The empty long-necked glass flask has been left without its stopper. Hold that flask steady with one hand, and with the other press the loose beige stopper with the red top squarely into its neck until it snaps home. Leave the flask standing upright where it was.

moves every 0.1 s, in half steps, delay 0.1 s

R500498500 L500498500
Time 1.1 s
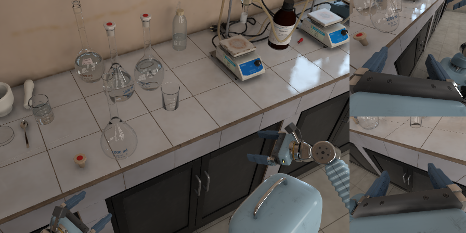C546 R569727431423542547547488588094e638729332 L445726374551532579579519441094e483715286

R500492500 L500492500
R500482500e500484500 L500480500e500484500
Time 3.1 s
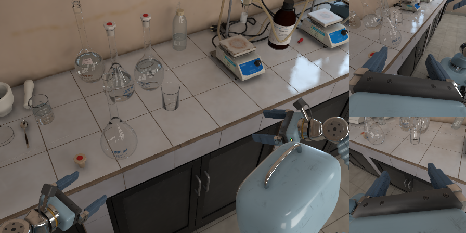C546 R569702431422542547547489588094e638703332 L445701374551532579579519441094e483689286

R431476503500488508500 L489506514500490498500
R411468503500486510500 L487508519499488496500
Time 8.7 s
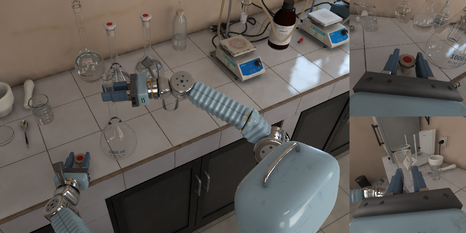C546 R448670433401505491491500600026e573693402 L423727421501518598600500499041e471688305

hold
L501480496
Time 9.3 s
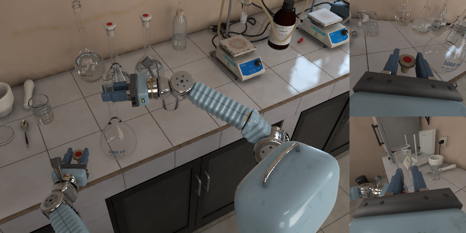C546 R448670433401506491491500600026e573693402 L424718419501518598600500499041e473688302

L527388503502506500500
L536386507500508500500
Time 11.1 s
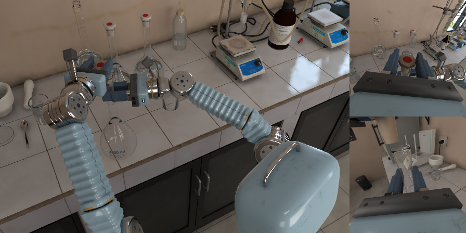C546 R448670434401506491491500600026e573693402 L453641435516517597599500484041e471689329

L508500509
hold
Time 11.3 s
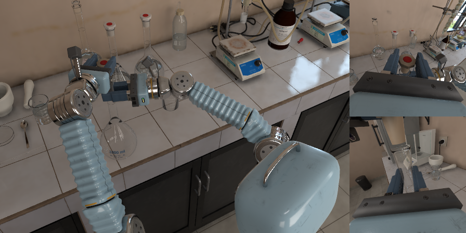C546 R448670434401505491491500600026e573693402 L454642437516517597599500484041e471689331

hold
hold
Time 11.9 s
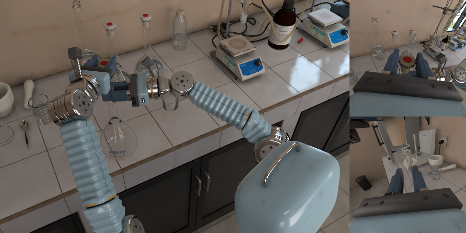C546 R448670434401505491491500600026e573693402 L454642437516517597599500484041e471689330

L504520497
L504522497
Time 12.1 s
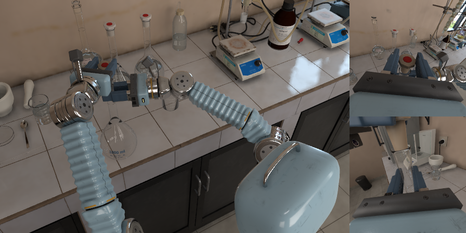C546 R448670434401505491491500600026e573693402 L454644437516517597599500484041e471689328

L502522498
L502522500
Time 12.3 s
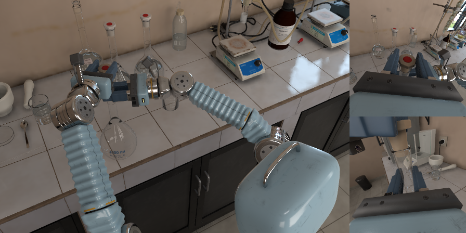C546 R448670433401506491491500600026e573693402 L454647437516517597599500484041e471688325

L502522500498500498500
L502524500496500501500
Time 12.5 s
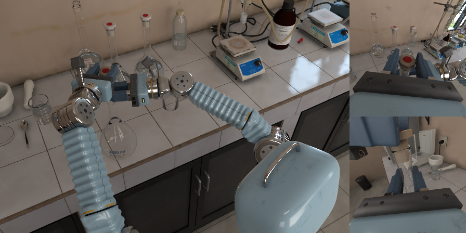C546 R448670433401506491491500600026e573693402 L454649437516517597599500484041e472688323

L502524502494502501500
L501532504492502502500
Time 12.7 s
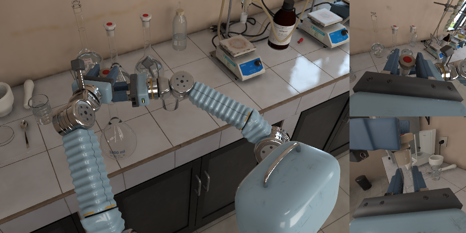C546 R448670433401505491491500600026e573693402 L454650436516516597599500484041e472688321

L499532506
hold
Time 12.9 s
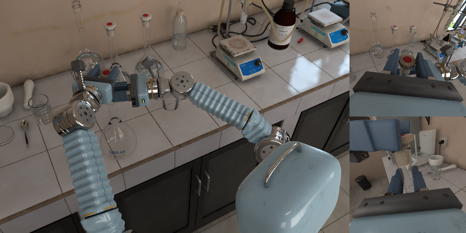C546 R448670433401505491491499600026e573693402 L455650436516515597599501483041e472688320

hold
L499520504492500500500
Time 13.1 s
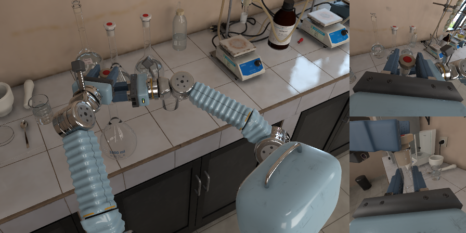C546 R448670433401505491491500600026e573693402 L454650436516515597599501483041e472688320

L501508504
L500500502494500499500
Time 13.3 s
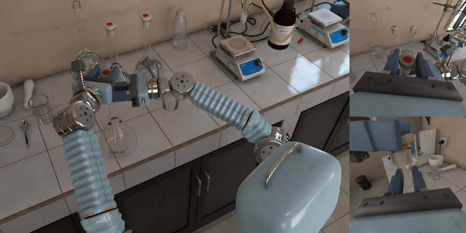C546 R448670433401506491491500600026e573693402 L454650437516515597599501484041e472688320

L502494500
L504494497500500500500
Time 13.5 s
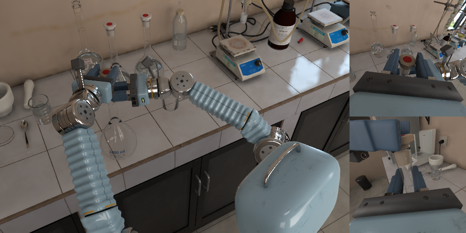C546 R448670433401506491491500600026e572693402 L454650437516517597599500483041e472688322

hold
hold
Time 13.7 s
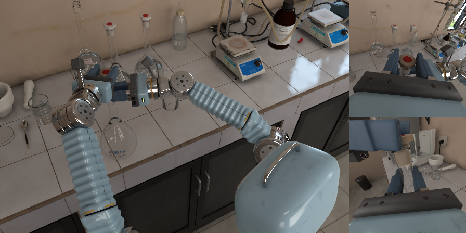C546 R448670434401506491491500600026e572693402 L454650437516517597599500483041e472688322

hold
L502494498
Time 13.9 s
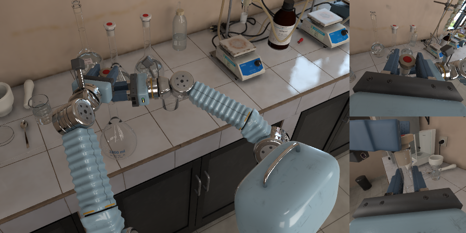C546 R448670433401506491491500600026e573693402 L454650437516517597599500483041e472688322

hold
hold
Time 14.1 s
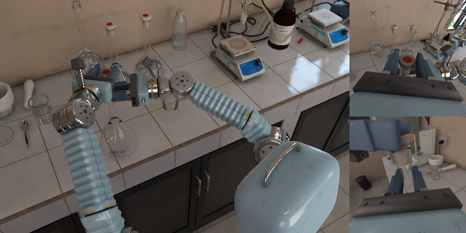C546 R448669433401506491491500600026e573693402 L454650437516517597599500483041e472688322

L502496498500500500519
hold
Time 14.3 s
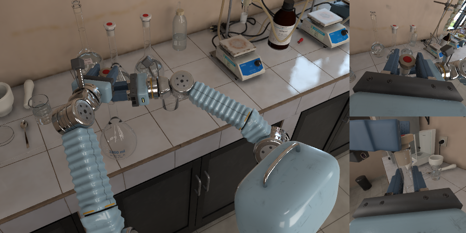C546 R448669433401506491491500600026e573693402 L454650437516517597599500483041e472688322

hold
hold
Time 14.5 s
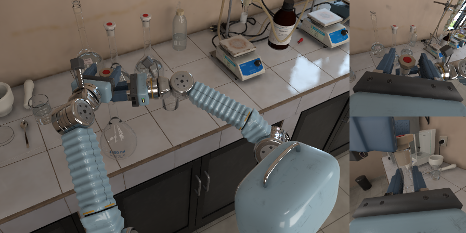C546 R448670434401506491491500600026e573693402 L454649437516517597599500483060e472688322

R502496500500500500534 L502496491
L499490476
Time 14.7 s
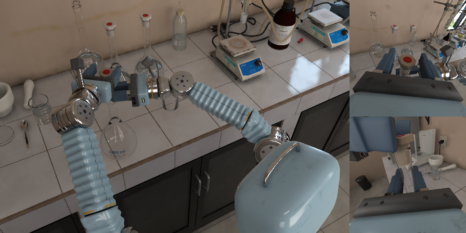C546 R448670434401506491491500600027e573693402 L454650437516517597599500483060e472688322

L492488449
L483488424
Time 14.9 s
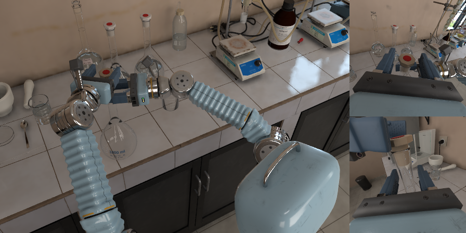C546 R448670434401506491491500600055e573693402 L454649434516517597599500483060e472688321

R510496498500500500533 L474494409500500500534
R524496499 L466506407
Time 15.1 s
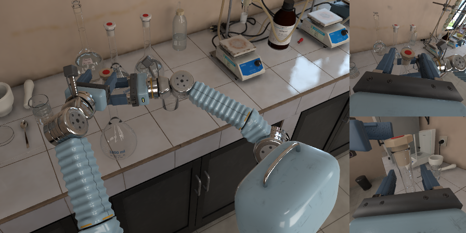C546 R448670434401506491491500600067e573693402 L452648426516517597599500483060e473687316

R547494503 L466512419
R570494505 L472512438
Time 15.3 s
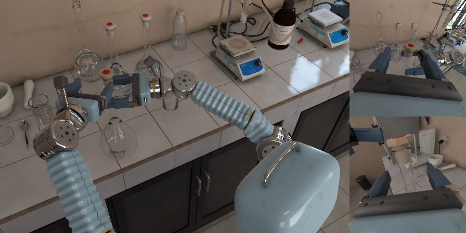C546 R451669434401506491491500600094e574693402 L448649417516517597599500484085e474687309

R585492508 L485506462
R591492507
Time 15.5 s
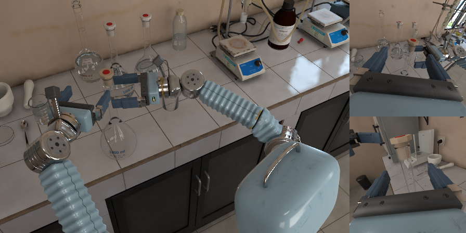C546 R458669434401506492492500600094e580691401 L445650412516517597599500483094e475687304

R583492506
R564494504500500500500 L502498500
